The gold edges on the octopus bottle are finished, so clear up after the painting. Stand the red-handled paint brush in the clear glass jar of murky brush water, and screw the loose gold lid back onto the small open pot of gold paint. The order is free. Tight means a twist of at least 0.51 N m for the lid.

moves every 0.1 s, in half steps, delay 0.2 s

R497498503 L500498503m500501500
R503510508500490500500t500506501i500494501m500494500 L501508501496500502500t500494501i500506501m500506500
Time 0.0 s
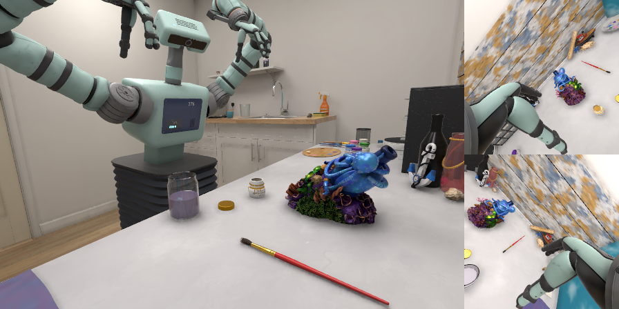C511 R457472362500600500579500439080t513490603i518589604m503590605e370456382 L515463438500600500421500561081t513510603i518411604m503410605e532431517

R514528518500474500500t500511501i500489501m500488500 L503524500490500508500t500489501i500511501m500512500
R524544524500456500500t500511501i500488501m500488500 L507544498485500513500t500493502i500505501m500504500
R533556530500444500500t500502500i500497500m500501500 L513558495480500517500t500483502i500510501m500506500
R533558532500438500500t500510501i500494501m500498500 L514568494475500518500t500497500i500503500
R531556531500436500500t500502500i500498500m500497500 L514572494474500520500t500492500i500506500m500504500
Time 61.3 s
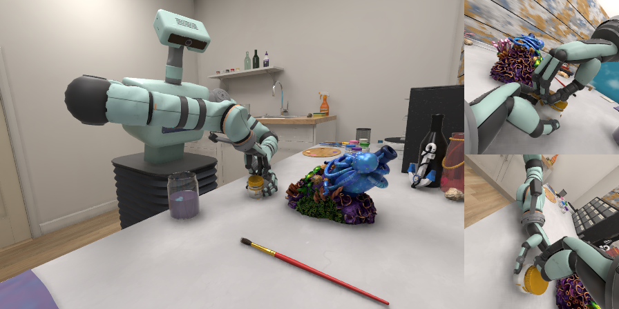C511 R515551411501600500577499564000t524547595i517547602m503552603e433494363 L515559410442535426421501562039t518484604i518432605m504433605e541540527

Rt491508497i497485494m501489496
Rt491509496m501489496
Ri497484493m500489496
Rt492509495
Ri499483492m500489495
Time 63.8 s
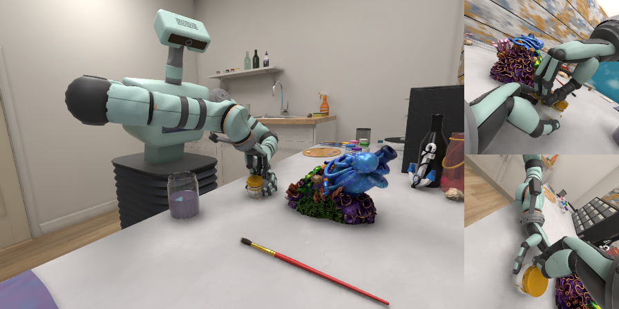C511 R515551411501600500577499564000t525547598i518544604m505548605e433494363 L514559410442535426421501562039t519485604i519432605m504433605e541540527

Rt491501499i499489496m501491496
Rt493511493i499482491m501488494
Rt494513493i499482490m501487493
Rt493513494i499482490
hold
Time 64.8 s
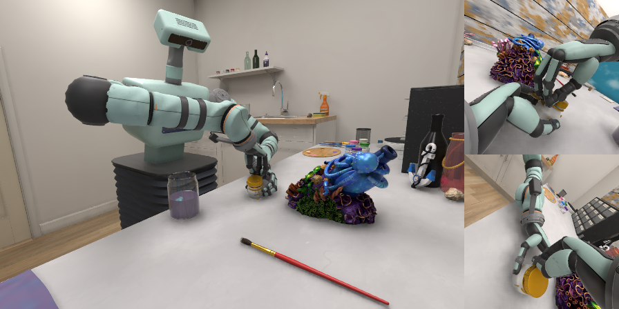C511 R515551411501600500577499564000t526547598i518543604m504548606e433494363 L514559410442535426421501562039t519484604i519432605m504433605e541540527

hold
Rt490505497i499488494m500490495
Rt490498501i498493498m500493497
Rt489491503i498499500m500495498
Rt488489504i498500501m499496499
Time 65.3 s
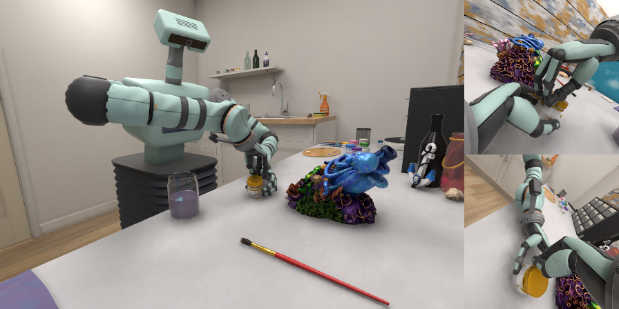C511 R515551411501600500577499564000t526547598i518543604m504548606e433494363 L514559410442535426421501562039t519484604i519432605m504433605e541540527

Rt491500500i500492497m500492497
Rt493511494i500484491m500488494
Rt493515492i500481489m501487493
R496504496t493514493
Ri499483490
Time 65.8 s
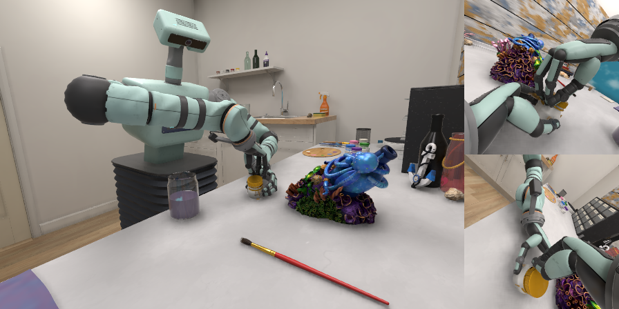C511 R515551411501600500577499564000t524545598i517543605m503549606e433494363 L514559410442536426421501562039t519484604i518432605m504433605e541540527

hold
Rm500487494
Ri499483491
hold
hold
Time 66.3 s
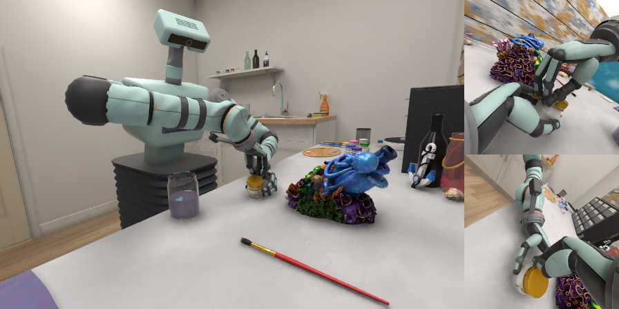C511 R515551411501600500577499564000t525547598i517542604m504548605e433494363 L514559410442535426421501562039t519484604i518432605m504433605e541540527

Rt492510495i499484492m502488495
Rt492503498i499490496m502491496
Rt491496501i499495498m501493497
Rt490488504i500499501m500496499
Rt492491503i502498500m500495498
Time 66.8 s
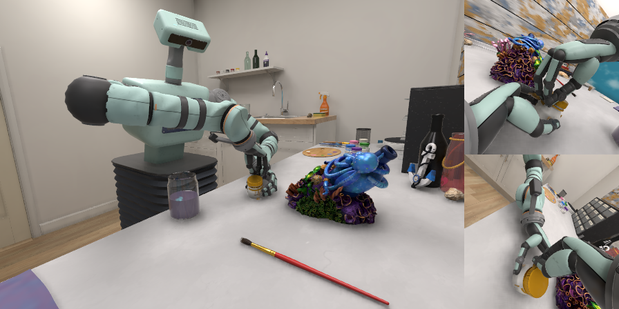C511 R515551411501600500576499564000t524547598i516543605m503548606e433494363 L514559410442535426422501562039t519484604i518432605m504433605e541540527

Rt493502499i501490496m501491496
Rt494513493i500482490m501487494
Rt494514492i500481489m501487493
Rt494513493i501482489
Ri499483490
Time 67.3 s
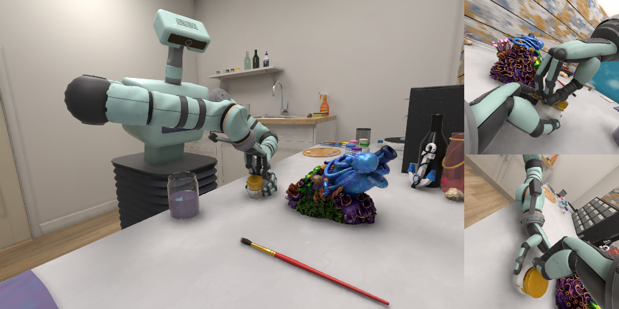C511 R515551411501600500577499564000t523546598i515543605m503548606e433494363 L514559410442535426421501562039t519484604i518432605m504433605e541540527

hold
Ri499483491m503488494
hold
R497496497
R499492501t492507496i499486494m501489495
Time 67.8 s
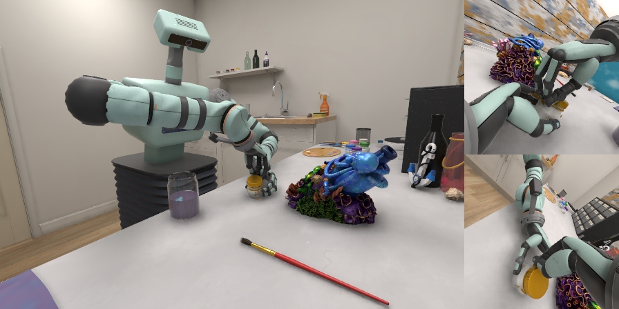C511 R515551411501600500576499564000t525548597i517542604m502547605e433494363 L514559410442535426422501562039t519484604i518432605m504433605e541540527

R497492500t491500500i499491497m500492497
Rt490493502i499497500m500496498
Rt490488504i499501501m500498499
R499498501t491489503 L499496501500500500500
Ri500501500
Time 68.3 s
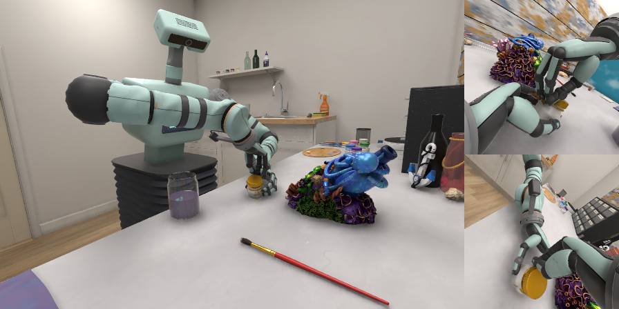C511 R515550411501600500577499564000t524545598i516543605m504546606e433494363 L514559410442535426422501562039t520485604i518432605m504433605e541540527

Rt492492502i500501500
Rt492492502
R497498500 L500500503
Rt493498502i500497500m500496498
Rt494509497i500489495m500492496
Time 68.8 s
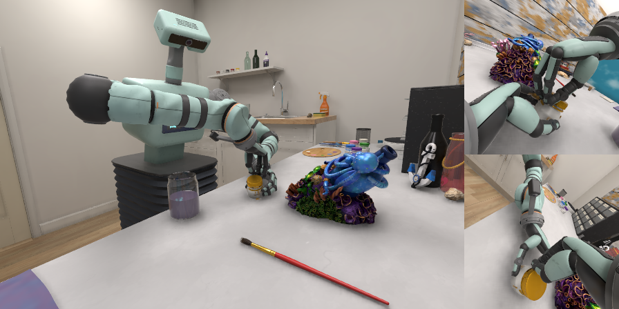C511 R515550411501600500577500564000t523541598i516543605m504546606e434494363 L514559410442536427422501562039t518485604i518432605m504433605e541539527

Rt496519491i499481490m501489494
Ri501482490m501489494
Rt496517491
hold
Rt493515492
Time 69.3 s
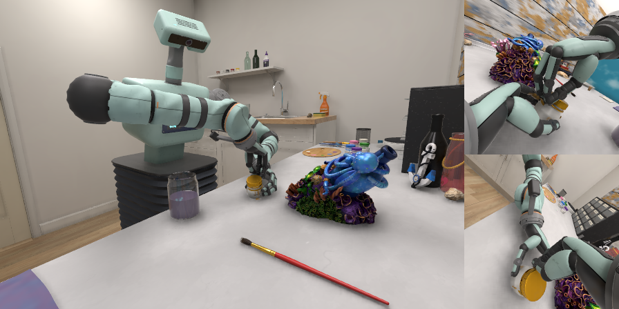C511 R515550411501600500577499564000t525544598i517541604m505543604e434494363 L514559410442536427422501562039t518485604i518432605m504434605e541540527

hold
Rt492515492 L502500504
hold
Rt492509496i498489495m499494497
Rt491502499i498494497m498497498
